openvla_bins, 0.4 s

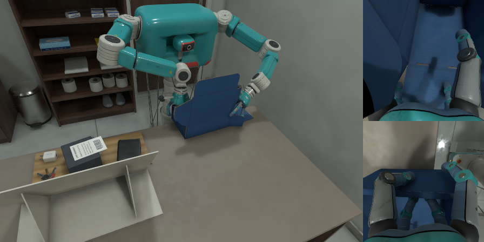R -12 -23 1040, -6 83 56, 37 -50 79, 12, tips 0 -29 122, 48 0 125, 0 -3 116, -10 0 121. L 223 -39 1074, -72 70 7, -70 -71 -11, 126, tips 0 73 123, 66 0 123, 0 -75 122, -71 0 122. Base. Camera 1531, 6 -76 -65

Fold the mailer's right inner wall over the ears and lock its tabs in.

126 123 133 143 137 145 0 128 118 133 128 128 128 128 128 128 128 128 128 128 128 128 128 128 128 255 128 128 128 128 128 128 128 128 128 128 128 128 128 128 128
